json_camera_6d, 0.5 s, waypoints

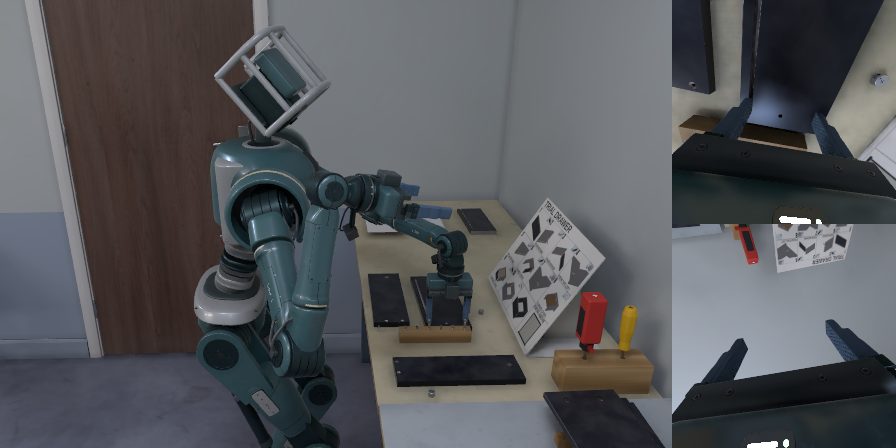R 172 -43 1118, 90 8 42, -36 -38 85, 110. L 292 245 1565, 1 94 35, 100 -1 1, 84. Base. Camera 829, -1 -93 -36
{"right": {"position": [0.172, -0.043, 1.118], "rotation": [-0.230, 0.920, 0.317, -0.365, -0.383, 0.849], "gripper": 0.110}, "left": {"position": [0.292, 0.245, 1.565], "rotation": [-0.015, -0.349, 0.937, 1.000, -0.012, 0.012], "gripper": 0.084}, "base": [0.000, 0.000, 0.000]}

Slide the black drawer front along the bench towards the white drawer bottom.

{"right": {"position": [0.174, -0.042, 1.118], "rotation": [-0.231, 0.920, 0.317, -0.365, -0.384, 0.848], "gripper": 0.110}, "left": {"position": [0.287, 0.243, 1.605], "rotation": [0.138, -0.349, 0.927, 0.990, 0.051, -0.129], "gripper": 0.084}, "base": [0.000, 0.000, 0.000]}
